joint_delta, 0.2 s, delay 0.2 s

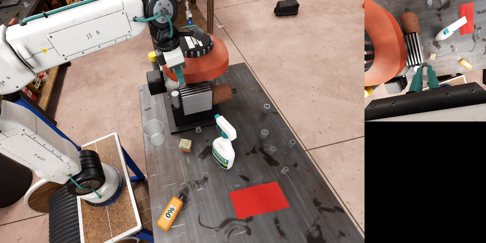R joints -5 -7 98 -2 81 -165, 682 1 387, 14 -3 -99, -17 -99 0, 14. Camera 535 -453 795, 16 57 -81, 91 -40 -11

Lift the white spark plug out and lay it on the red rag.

R597471544450340502496
